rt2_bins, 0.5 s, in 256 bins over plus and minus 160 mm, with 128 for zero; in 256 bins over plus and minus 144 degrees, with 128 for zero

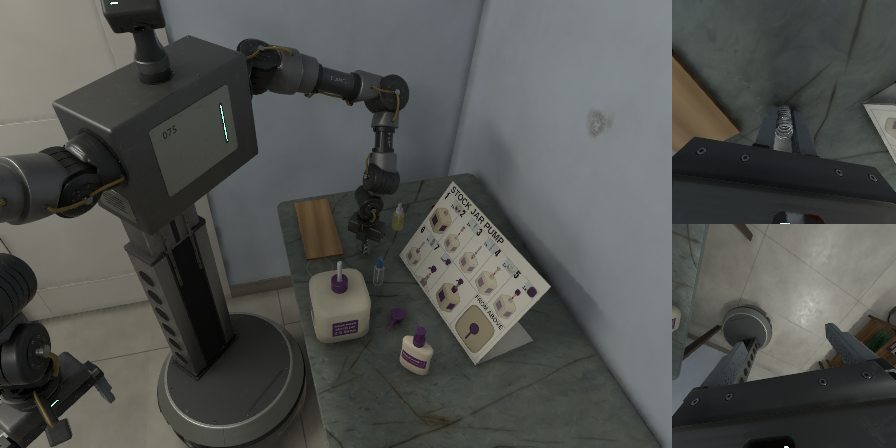R 364 -518 464, 0 0 -100, 0 -100 0, 110. L 344 381 23, 0 1 -100, 100 8 0, 19. Base. Camera 853 -550 1189, -39 59 -71, 83 56 0

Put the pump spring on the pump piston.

0 128 128 128 128 128 128 0 128 127 137 128 128 128 234 128 128 128
